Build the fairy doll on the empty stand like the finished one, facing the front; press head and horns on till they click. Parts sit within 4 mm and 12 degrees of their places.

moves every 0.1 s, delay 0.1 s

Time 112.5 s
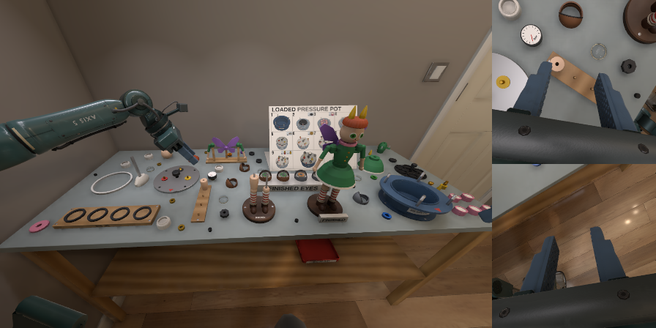C533 R622566304506595529598500479035e631534217 L450572369546587519539499408046e384533297

L494539509501505501500
L503531505
L507520503
L506509502500500500500
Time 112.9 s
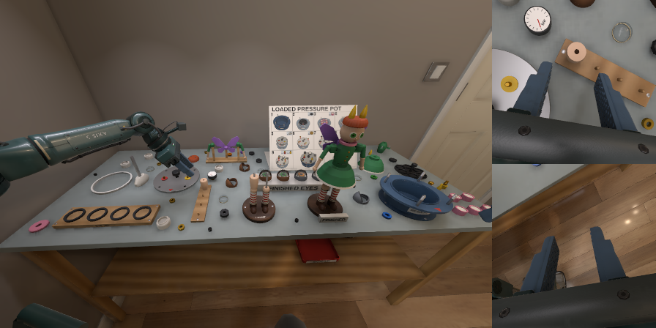C533 R622566304506595529598500479035e631534217 L446587373548587515531499405046e385536298

L503503501
hold
hold
L504509500
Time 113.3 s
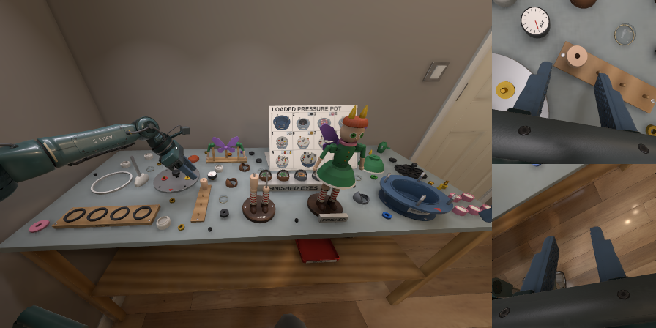C533 R622566304506595529598500479035e631534217 L447590373548587515530499405046e386537299

L509519501501500500500
L513525502
L514525503
L513522504
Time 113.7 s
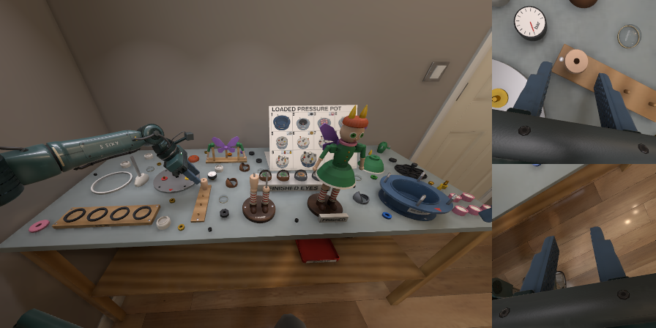C533 R622566304506595529598500479035e631534217 L450596374548587515530500405046e387539301

L510518503
L506510502
hold
hold
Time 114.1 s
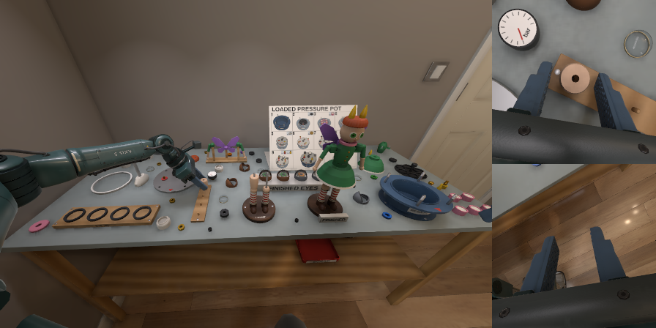C533 R622566304506595529598500479035e631534217 L455604375548587515530500405046e390542304

hold
L500500500500500500460
L500500500500500500460
L500500500500500500460
L500500500500500500463
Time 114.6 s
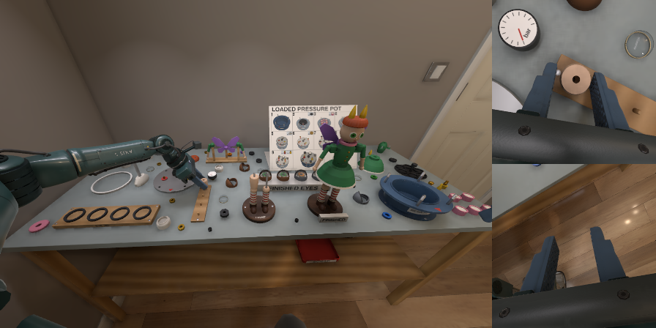C533 R622566304506595529598500479035e631534217 L455604375548587516530500405032e390542304

hold
hold
L500496500
L499489500
L498479500
